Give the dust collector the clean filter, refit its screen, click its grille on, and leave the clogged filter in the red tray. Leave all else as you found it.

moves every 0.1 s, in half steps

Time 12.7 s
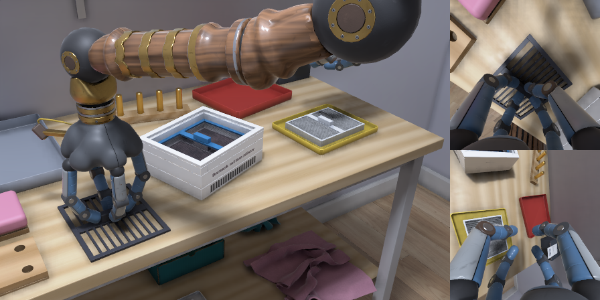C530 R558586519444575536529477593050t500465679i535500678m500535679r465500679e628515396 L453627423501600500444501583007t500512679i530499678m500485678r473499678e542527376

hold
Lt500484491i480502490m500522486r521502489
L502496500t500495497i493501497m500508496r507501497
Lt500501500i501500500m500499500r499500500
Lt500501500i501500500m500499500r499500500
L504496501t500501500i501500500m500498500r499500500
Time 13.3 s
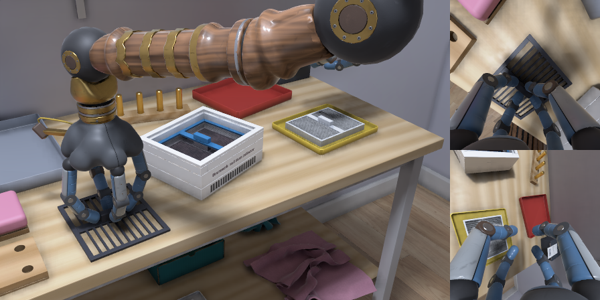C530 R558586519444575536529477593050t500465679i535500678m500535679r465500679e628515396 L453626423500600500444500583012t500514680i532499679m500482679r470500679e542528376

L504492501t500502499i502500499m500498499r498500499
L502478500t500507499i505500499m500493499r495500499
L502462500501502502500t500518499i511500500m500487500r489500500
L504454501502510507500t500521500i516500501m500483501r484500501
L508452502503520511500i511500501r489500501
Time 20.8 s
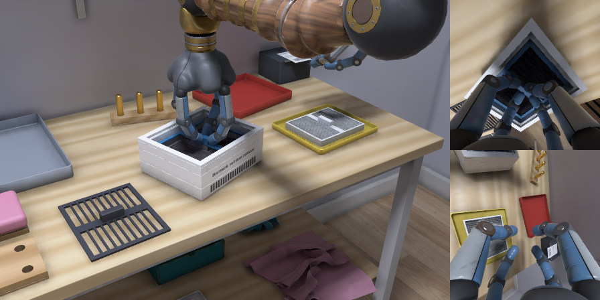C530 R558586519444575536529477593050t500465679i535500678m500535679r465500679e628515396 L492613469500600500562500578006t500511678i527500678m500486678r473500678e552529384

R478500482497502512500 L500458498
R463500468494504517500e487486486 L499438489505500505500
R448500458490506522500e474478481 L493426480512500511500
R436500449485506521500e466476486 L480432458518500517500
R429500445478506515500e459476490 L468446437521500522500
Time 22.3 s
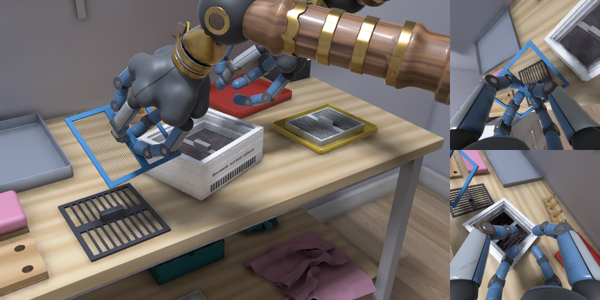C530 R506590480427568512546534582050t500465679i535500678m500535679r465500679e605499390 L465589421442575531559512580006t500511678i527500678m500486678r473500678e601536358

R484502488e487494503 L459516424492494517500
R497500497 L465516434489494510500
L472512448490496506500
L481508460493498502500
L491502477498498501500
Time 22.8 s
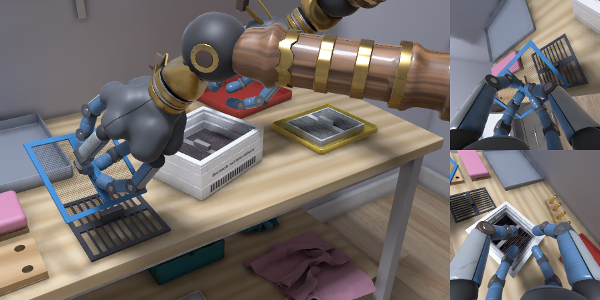C530 R504590478427568512547536581050t500465679i535500678m500535679r465500679e603498390 L455593404435572523554523581006t500511678i527500678m500486678r474500678e601536357

L498498493500498502500
L502498500
hold
hold
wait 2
L503498503
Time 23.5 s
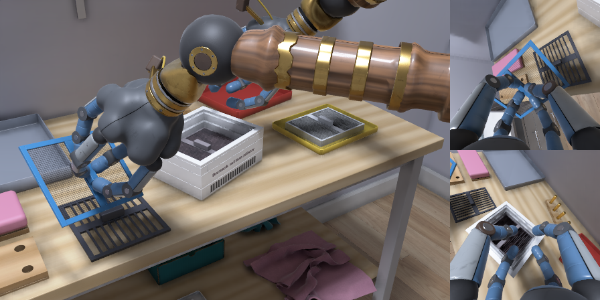C530 R504590478427568512547536581050t500465679i535500678m500535679r465500679e603498390 L454593404434572523553523581006t500511678i527500678m500486678r474500678e601536357

hold
hold
hold
Re507510504
Re523524506
Re534532511
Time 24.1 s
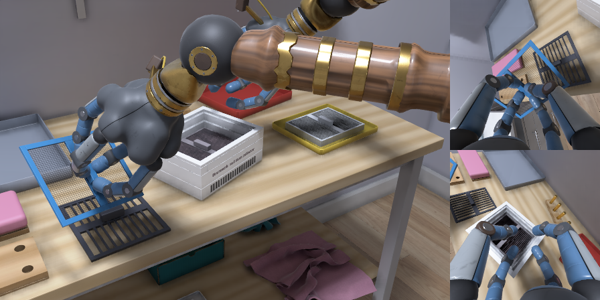C530 R504590478427568512547536581050t500465679i535500678m500535679r465500679e606500390 L454593404434572523553523581006t500511678i527500678m500486678r474500678e601536357

Re538534513
Re538534513
Re537534515
Re537532517
Re536532519
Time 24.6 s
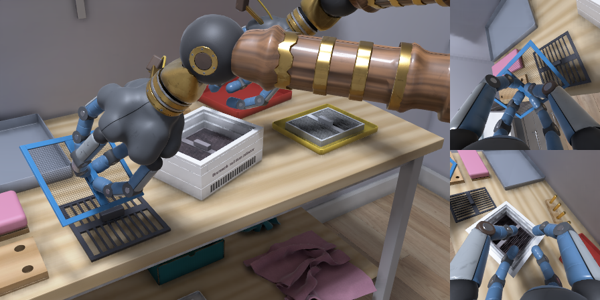C530 R504590479428568512547536580050t500465679i535500678m500535679r465500679e617509393 L455593404434572523553523581006t500511678i527500678m500486678r474500678e600536357

Re538532522
Re537530524 Lt501483489m501529480r526500486
Re535530525
Re535530527
Re534528529
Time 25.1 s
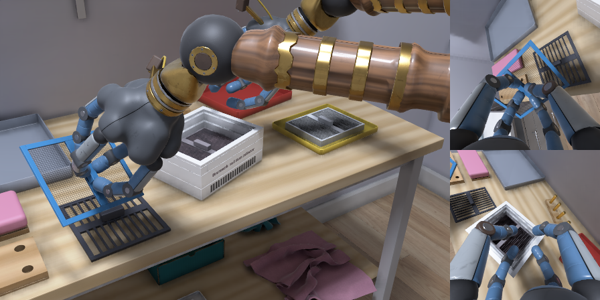C530 R504590479428568512547536580050t500465679i535500678m500535679r465500679e627517399 L455593404434572523553523581006t500511678i527500678m500486678r474500678e600536357

Re532526530
Re532526530
Re531526532
Re531524534
Re528524536
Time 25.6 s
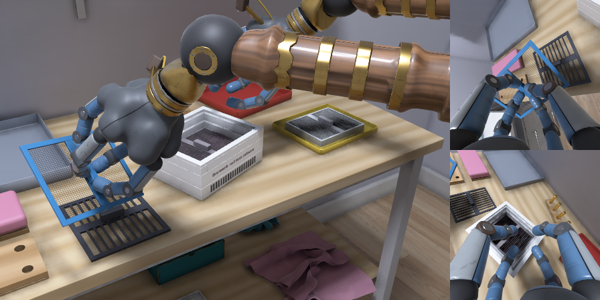C530 R504590479427568512547536581050t500465679i535500678m500535679r465500679e636524407 L454593404434572523553523581006t500511678i527500678m500486678r474500678e600536357

Re528522536
Re528522538
Re525520539
Re523518539
Re523516539
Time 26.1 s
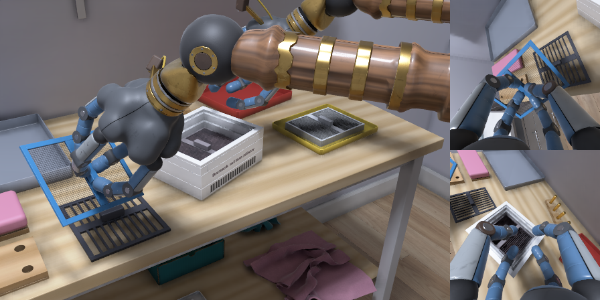C530 R504590479427568512547536581050t500465679i535500678m500535679r465500679e644529417 L454593404434572523553523581006t500511678i527500678m500486678r474500678e600536357

Re521516540
Re521516540
Re519514540
Re517512539
Re515512539
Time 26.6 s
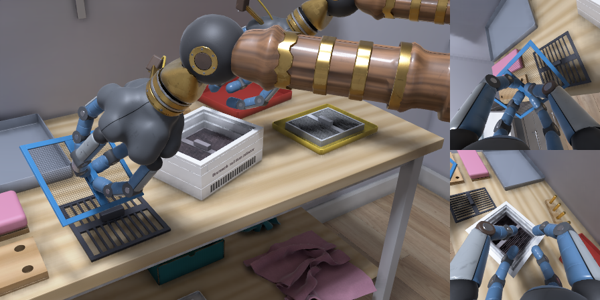C530 R504590479427568512547536581050t500465679i535500678m500535679r465500679e649533427 L454593404434572523553523581006t500511678i527500678m500486678r474500678e600536357

Re514510536
Re512508534
Re510508533
Re510508533
Re509506531
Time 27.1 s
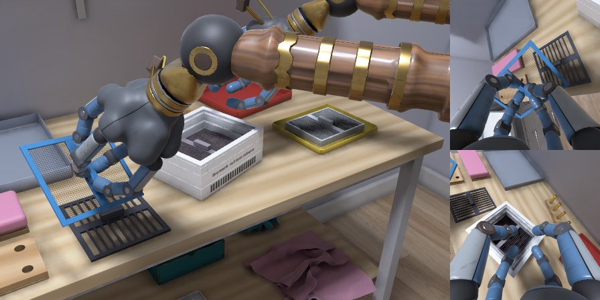C530 R504590479427568512547536581050t500465679i535500678m500535679r465500679e653535435 L454593404434572523553523581006t500511678i527500678m500486678r474500678e600536357

Re505504528 Lt501483489i473499485m502529480r526501486
Re506504526 Lt501483489
Lt501483489
Re505504522 Lt501483489r526500486
Lt501483489
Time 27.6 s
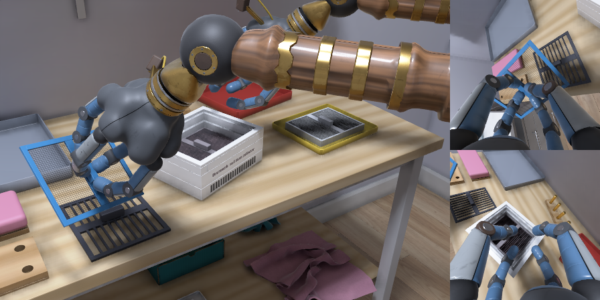C530 R504590479427568512547536580050t500465679i535500678m500535679r465500679e655536441 L454593404434572523553523581006t500511678i527500678m500486678r474501678e600536357

Re502502523 Lt501483489
R502498500 Lt501483489
Re502502519 Lt501483489
R500500498499500498500 Lt501483489
R493498494496498493500 Lt502483489
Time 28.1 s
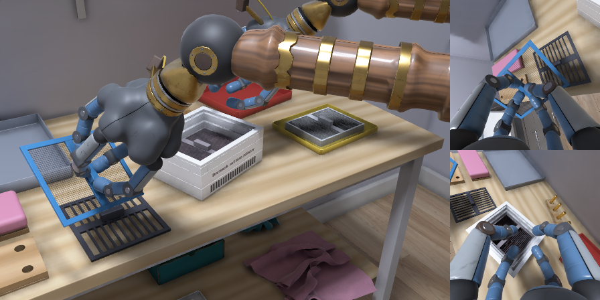C530 R504590478428568511547536580050t500465679i535500678m500535679r465500679e656537445 L455593404434572523553523581006t500511678i527500678m500486678r474500678e600536357

R487498493495498486500 Lt502483489
R481498485495500478500 Lt502483489
R475502484493500471500 Lt502483489
R473506483494498468500 Lt502483489
R474510481494498466500e409480585 Lt502483489
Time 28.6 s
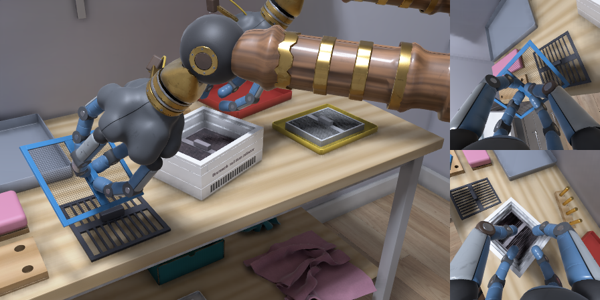C530 R498592474444583508554529579050t500465679i535500678m500535679r465500679e642536463 L455593404434572522553523581006t500511678i527500678m500486678r474500678e600536357

R476516482492500465500e404472573 Lt502483489
R479520485492500465500e401466566 Lt502483489
R483524492494498466500e403460558 Lt502483489
R488528491494498466500e402456546 Lt502483489r525499486
R489530493494500466500e401450533 Lt502483489
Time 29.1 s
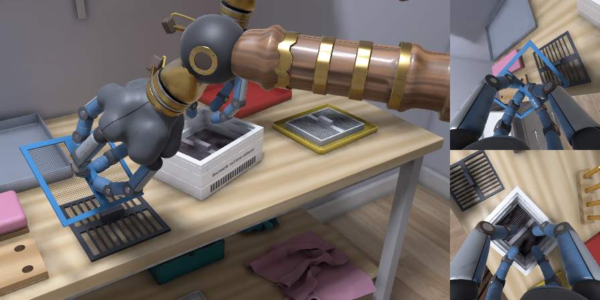C530 R493600470474596503561514578050t500465679i535500678m500535679r465500679e616526479 L454593404434572522553523581006t500511678i527500678m500486678r474500678e601536357

R491530496496500468500e402446521 Lt502483489
R494530499496500468500 Lt502483489i473499484m502529479
R498534500497500472500 Lt502483489
R500542500498500485500 Lt502483489
R502546500497500495500 Lt502483489
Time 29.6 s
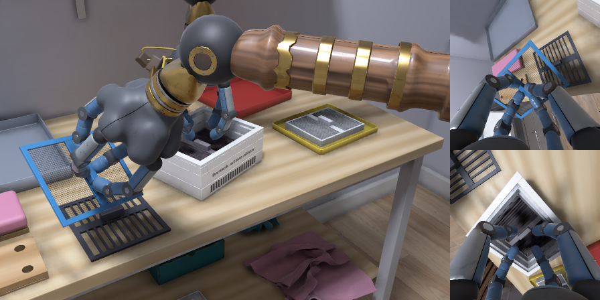C530 R492611469500600501563499578050t500465679i535500678m500535679r465500679e593513480 L454593404434572522553523581006t500511678i527500678m500486678r473500678e601536357

R504538501 Lt502483489
R504526501 Lt502483489
R504512501 Lt502483489
Lt502483489i473500484
Lt502483489
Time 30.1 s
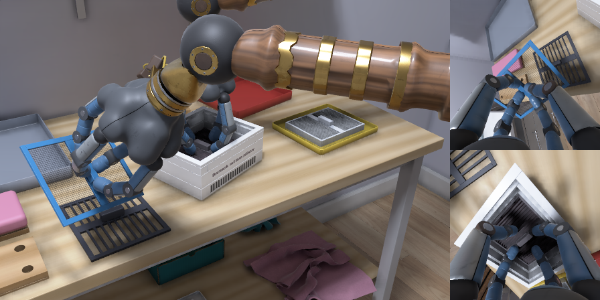C530 R492617469500600500563500578050t500465679i534500678m500535679r465500679e591512478 L455593404434572523553523581006t500511678i527500678m500486678r473500678e601536357

Lt502483489
Rt500504500i497500500m500495500r505500500 Lt502483489
Ri496500500 Lt502483489
Rt500505500m500495500r505500500 Lt502483489
Rt500505500i496500500m500494500r506500500 Lt502483489i473499484
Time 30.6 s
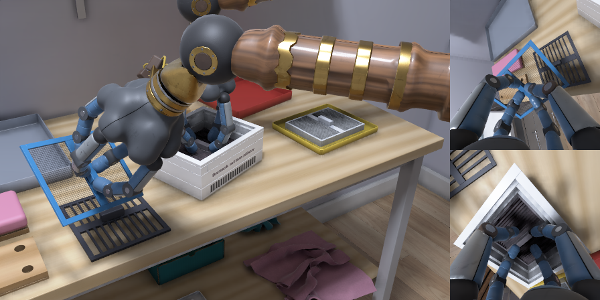C530 R492617470500600500563500578040t500470679i531500678m500530679r470500679e591512478 L454593404434572523553523581006t500511678i527500678m500486678r474500678e601536357

Rt500505500i496500500m500495500r505500500 Lt502483489r525500486
Rt500505500i496500500m500494499r506500499 Lt502483489
Rt500505500i501500500m500494499r501500499 Lt502483489
Rt500505500i501500500m500495500 Lt502483489
Rt500505500m500496500 Lt502483489
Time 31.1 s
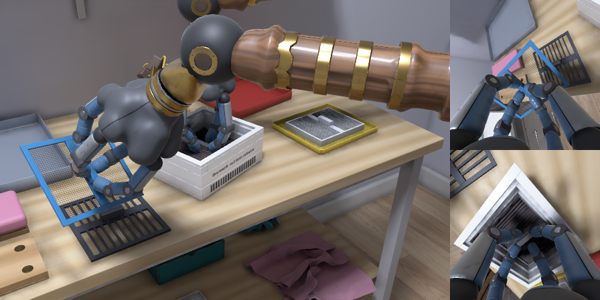C530 R492617470500600500563500578024t500478679i530500679m500522679r472500679e591512478 L454593404434572523553523581006t500511678i527500678m500486678r473500678e601536357

Rt500505500m500495500 Lt502483489
Rt500505500m500495500 Lt502483489
Rt500505500m500495500 Lt502483489
Rt500505500m500495500 Lt502483489
Rt500503500m500495500 Lt502483489m501529479
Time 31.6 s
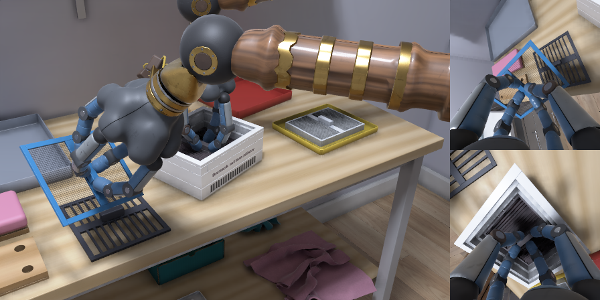C530 R492617469500600500563500578010t500485679i530500679m500515679r472500679e591512478 L454593404434572523553523581006t500511678i527500678m500486678r473500678e601536357

Rt500499500m500495500 Lt502483489
Rt500503499i497500499m500497498r503500499 Lt502483489
Rt500511494i486500494m500487492r514500494 Lt502483489
Rt500519489i476500487m500478484r525500487 Lt502483489
Rt500520488i474500486m500474482r527499485 Lt502483489
Rt500514492i481499491m500481488r520499490 Lt502483489
Ri482499491 Lt502483489
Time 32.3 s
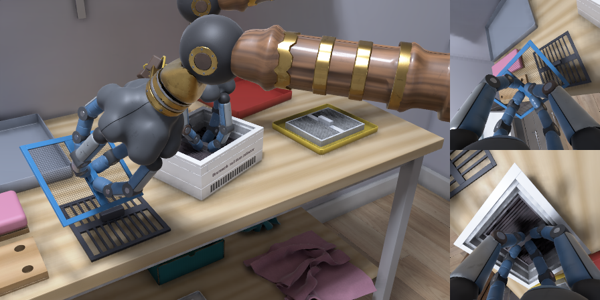C530 R492617470500600500563500578006t500487678i528500678m500512678r474500678e591512478 L454593404434572523553523581006t500511678i527500678m500486678r473500678e601536357

Lt502483489
Lt502483489
Lt502483489i472499484
Lt502483489
R502496500 Lt502483489
Lt502483489
Lt502483489
Lt502483489
Lt502483489
R502496500 Lt502483489
R502480500 Lt502483489i472500484
R504460501 Lt502483489
R504434501t500516490i479498489m500479486r523499487 Lt502483489
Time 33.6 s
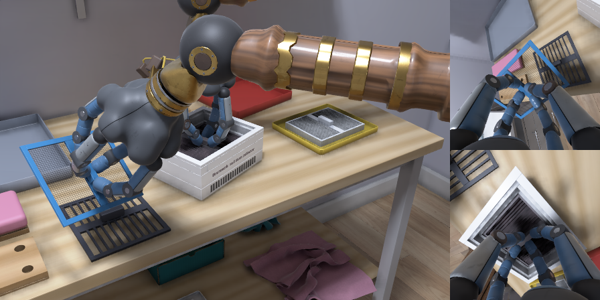C530 R492613470500600500563500578006t500487678i527500678m500512678r474500678e592513479 L454593404434572523553523581006t500511678i527500678m500486678r473500678e601536357

R503414503t500518489i476498487m500476484r525499485 Lt502483489
R510414517502500509500t500519487i474498485m500474481r528499483e537518526 Lt502483489
R520426536505502520500t500519488m499474482r527499484e569536527 Lt502483489
R529438557506504526500 Lt502483489
R535446575507504531500i474499485 Lt502483489
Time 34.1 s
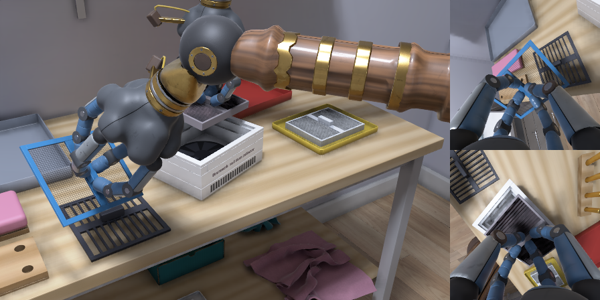C530 R495592477486599503564507577005t500487678i527500678m500512678r474501678e609522484 L454593404434572523553523581006t500512678i527500678m500486678r473500678e601536357

R540458586510504533500 Lt502483489r525499487
R542468589515506532500 Lt502483489
R540474590517506531500 Lt502483489
R538480590517506531500 Lt502483489
R539488592519508531500 Lt502483489
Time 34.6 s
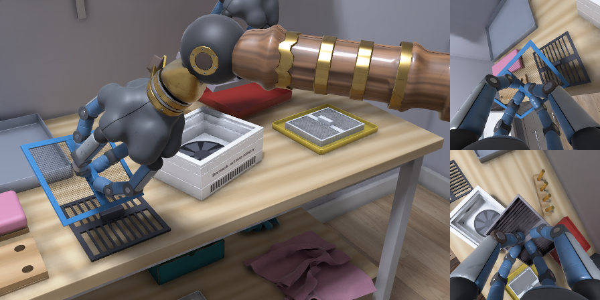C530 R504583502457589515563518575005t500487678i527500678m500512678r474501678e636533474 L455593404434572523553523581006t500512678i526500678m500486678r473500678e601536357

R541494593521508530500 Lt502483489
R541502594521508522500 Lt502483489
R540512596518508511500 Lt502483489
R537524594515510499500r527498484 Lt502483489
R535538591511510488500 Lt502483489
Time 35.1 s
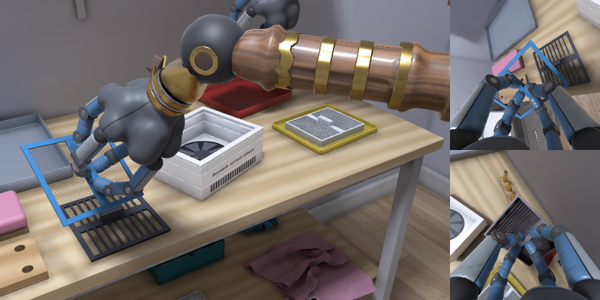C530 R513585529446578532566515573005t500487678i527500678m500512678r474501678e646536464 L455593404434572523553523581006t500512678i526500678m500486678r473500678e600536357

R531548584509510482500 Lt502483489
R528552577507508481500 Lt502483489
R522546561499506479500 Lt502483489
R514528536484504480500e468482572 Lt502483489
R511520523479504478500e464476578 Lt502483489
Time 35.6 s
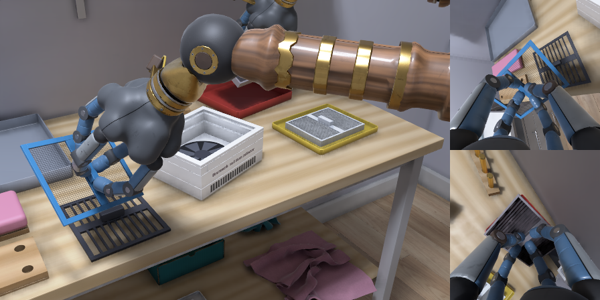C530 R519598548464587534572503569005t500487678i527500678m500512678r474501678e639533478 L455593404434572523553523581006t500512678i526500678m500486678r473500678e601536357

R513532530481504479500 Lt502483489
R509544529484504482500 Lt502483489i472499484
R507546520489502485500 Lt502483489
R506534510494500490500 Lt502483489
Lt502483489
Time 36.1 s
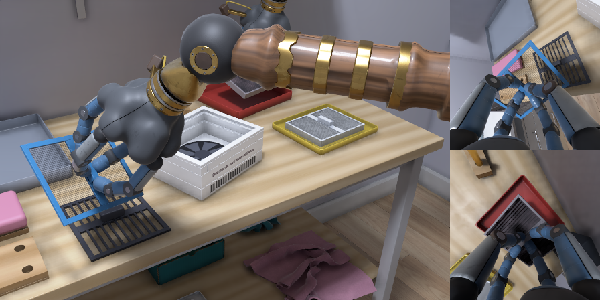C530 R522609554479595524574500567005t500487678i527500678m500512678r474501678e630527492 L455593404434572522553523581006t500511678i526500678m500486678r473500678e601536357

R502498499 Lt502483489
Rr527497484 Lt502483489
Lt502483489
Lt503483489
Lt503483489
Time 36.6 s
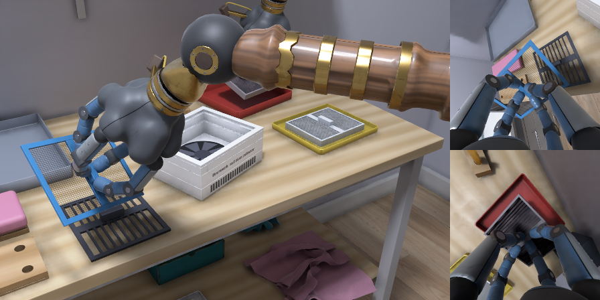C530 R522609554479595523574500567005t500487678i527500678m500512678r474500678e630527492 L455593404434572523553523581006t500511678i526500678m500486678r473500678e601536357

R499500498 Lt503483489
Lt503483489
Lt503483489
R502498499 Lt503483489
Lt503483489
R502500499 Lt503483489
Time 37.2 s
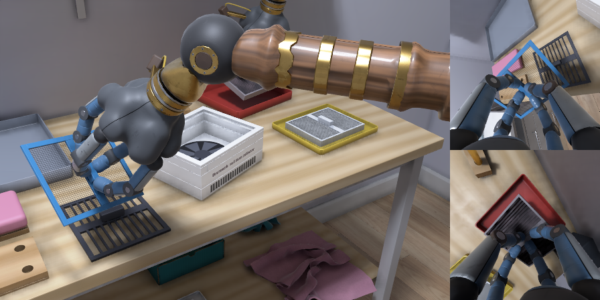C530 R521610553479595523574500567005t500487678i527500678m500512678r474500678e629527492 L455593404434572523553523581006t500511678i526500678m500486678r473500678e601536357

R502510500498500501500 Lt503483489
R500524502495500503500 Lt503483489
R500532502495500503500 Lt503483489
R501534502497498503500 Lt503483489
R502530500m498475483 Lt503483489
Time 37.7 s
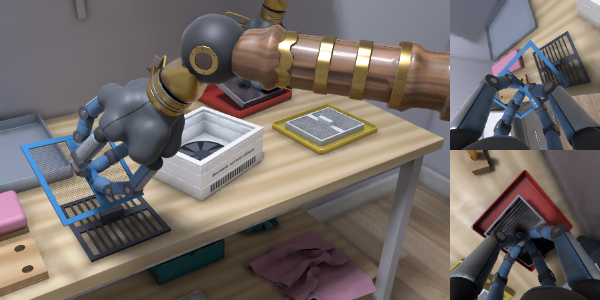C530 R521617554477595520574503568005t500487678i527500678m500512678r474500678e628526494 L455593404434572522553523581006t500511678i526500678m500486678r473500678e601536357

R502522499 Lt503483489
R503510497 Lt503483489
Lt503483489
Lt503483489
Lt503483489
Lt503483489
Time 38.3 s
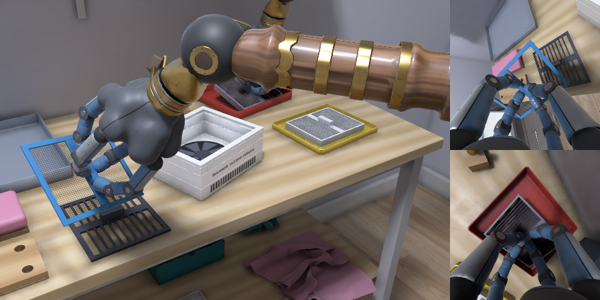C530 R521620554477595520573503568005t500487678i527500678m500512678r474500678e627526494 L455593404434572523553523581006t500511678i526500678m500486678r473500678e601536357

R500500498 Lt503483489
Lt503483489
Re490502489 Lt503483489
Ri475499486m499476484r526497485 Lt503483489
Rt500509495i487499494m499488493r513499494e493502488 Lt503483489
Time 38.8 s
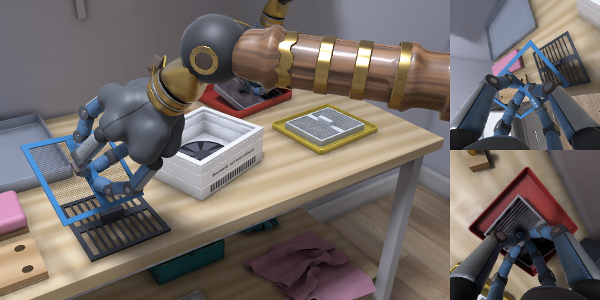C530 R521620554477595520573503568005t500487678i527500678m500512678r474500678e626526492 L455593404434572523553523581006t500511678i526500678m500486678r473500678e601536357

Rt500499500i499500500m499500500r500500501 Lt503483489
R502498499i501500500m500501500r499500500 Lt503483489
Rt500499500i501500500m500501500r498500500 Lt503483489
Rt500499499i501500499m500502499r498500499 Lt503483489
R500496500t500497499i502500499m500503499r497500500 Lt503483489
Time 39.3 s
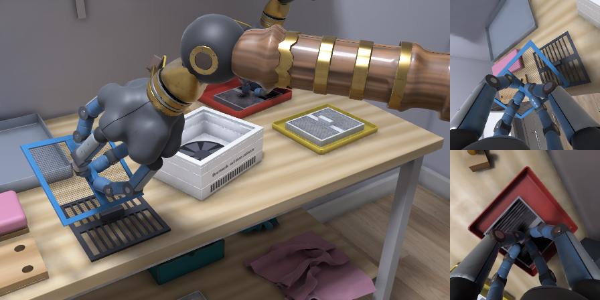C530 R521620554477595520573503568010t500484678i530500678m500514678r472500678e626526491 L455593404434572523553523581006t500511678i526500678m500486678r473500678e601536357

R500482500t500486500i509500500m500514500r491500500 Lt503483489
R502466499502500500500t500482501i514500501m500519501r486500501 Lt503483489
R510452492504502507500i511500501r490500501 Lt503483489
R516438483508502516500i505500500m500510501r495500501 Lt503483489
R530438472513502522500i499500500r501500500 Lt503483489
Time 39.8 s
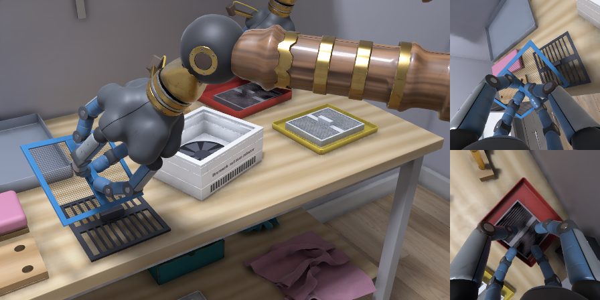C530 R523608552469592525574507567048t500466679i542500679m500534679r460500679e633530484 L455593404434572523553523581006t500511678i526500678m500486678r473500678e601536357

R543448461514504526500i497500500r503500500 Lt503483489
R549460452516504527500i496500500r504500500 Lt503483489
R552470447516504527500i495500500r504500500 L500498498t503483489
R557478444514504526500i495500500 Lt503483489
R565486438514502528500e577500379 Lt503483489
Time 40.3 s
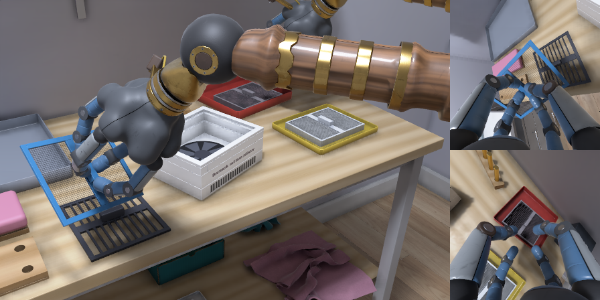C530 R537598539449578537573517566049t500466679i536500679m500535679r465500679e653537453 L455593404434572523553523581006t500511678i526500678m500486678r473500678e600536357

R570492435512502526500 Lt503483489
R567494438504502516500 Lt503483489
R559496446497504505500e554486447 Lt503483489
R545500458493502496500e539490477 Lt503483489
R532500469490500491500 Lt503483489
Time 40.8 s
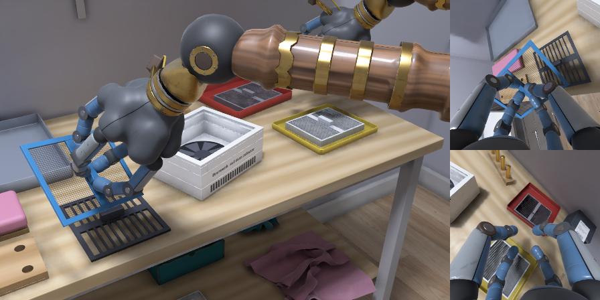C530 R552596524444574537573522565049t500466679i535500679m500535679r465500679e671534432 L455593404434572523553523581006t500511678i526500678m500486678r473500678e600536357

R518500484 Lt503483489
Lt503483489
Lt503483489
Lt503483489
R503500497 Lt503483489
R508500494497500495500 Lt503483489
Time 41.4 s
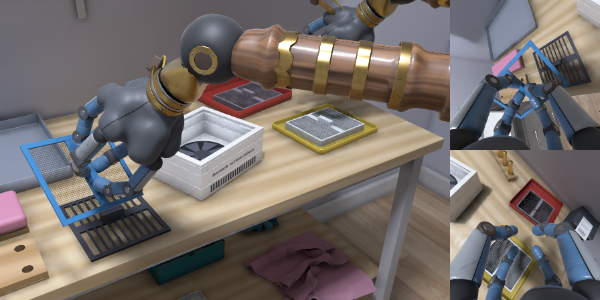C530 R554597523445576536573522564049t500466679i535500679m500535679r465500679e672533431 L455593404434572523553523581006t500511678i526500678m500486678r473500678e600536357

R513500489492500490500 Lt503483489
R519500482487500485500 Lt503483489
R524506477485500478500 Lt503483489
R527514476483500475500 Lt503483489
R526524478482500473500 Lt503483489
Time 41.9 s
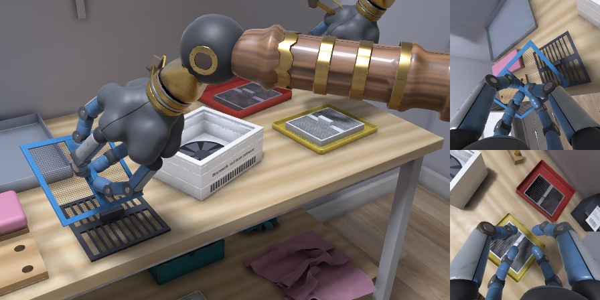C530 R559599517459587527576517562049t500466679i535500679m500535679r465500679e669534434 L455593404434572523553523581006t500511678i526500678m500486678r473500678e600536357

R523532481480500472500 Lt503483489
R516538485480500472500 Lt503483489
R513542491482500471500 Lt503483489
R510542494482500471500 Lt503483489
R505542497482500473500 Lt503483489
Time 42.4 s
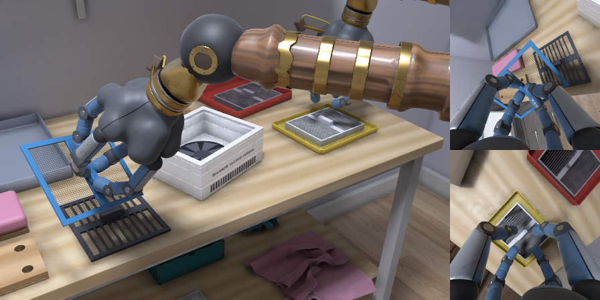C530 R564610513483598511580507560049t500466679i535500679m500535679r465500679e661536445 L454593404434572522553523581006t500511678i526500678m500486678r473500678e600536357

R502542499483500475500 Lt503483489
R502538499487500478500 Lt503483489
R502534499489500485500 Lt503483489
R502532499494500492500 Lt503483489i473500484
R502528499 Lt503483489
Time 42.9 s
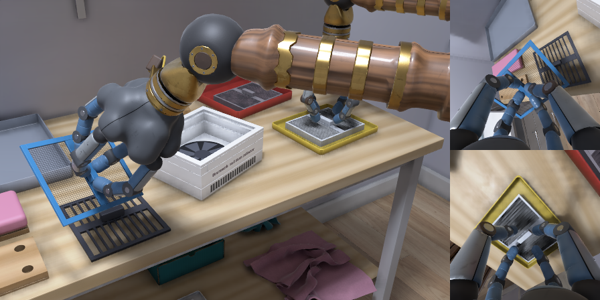C530 R565621513500600500580500560049t500466679i535500679m500535679r465500679e652537457 L454593404434572522553523581006t500511678i527500678m500486678r473500678e600536357

R502514500 Lt503483489
R502502500 Lt503483489r525500486
Lt503483489
Lt503483489
Rt500503500i498500500m500497500r502500500 Lt503483489
Rt500506500i495500500m500495500r504500500 Lt503483489
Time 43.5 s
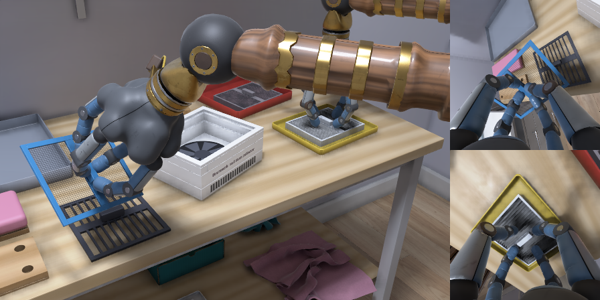C530 R565623513500600500580500560046t500467679i534500679m500533679r466500679e651537457 L454593404434572523553523581006t500512678i527500678m500486678r473501678e600536357

Rr504500500 Lt503483489
Rt500506500i495500500m500495500r505500500 Lt503483489
Rt500506500i495500500m500495500r505500500 Lt503483489
Rt500506500i495500500m500495500r505500500 Lt503483489
Rt500506500i495500500m500495500r505500500 Lt503483489
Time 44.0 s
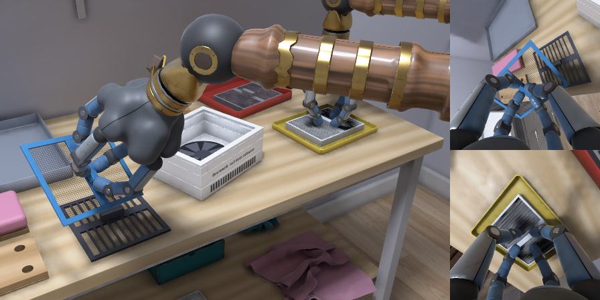C530 R565623513500600500580500560029t500477679i528500679m500526679r471500679e651537457 L455593404434572523553523581006t500512678i527500678m500486678r473501678e600536357

Rt500506500i500501500m500495500r500499500 Lt503483489
Rt500506499m500495499r500500499 Lt503483489
Rt500506500i500500499m500494500 Lt503483489
Rt500505500i500500499m500495500 Lt503483489
Rt500505500m500495500 Lt503483489
